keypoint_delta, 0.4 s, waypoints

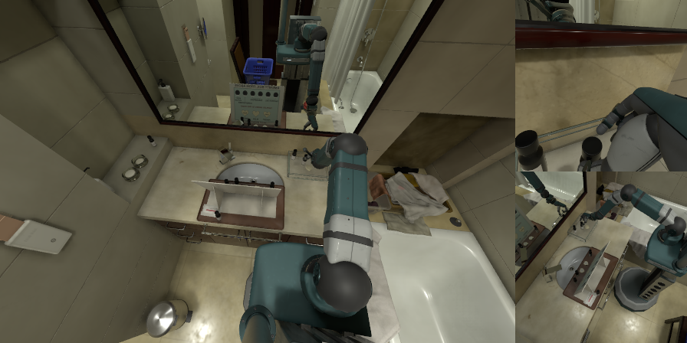R 317 838 708, -36 82 44, 77 0 64, 25, tips 15 19 124, 15 74 125, 6 43 74. Base. Head 8 55. Camera 1755, 0 82 57, 100 0 0

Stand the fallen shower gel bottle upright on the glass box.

R480477535541534417524534444t500500500i500500500m500500500 B500500500 E500500
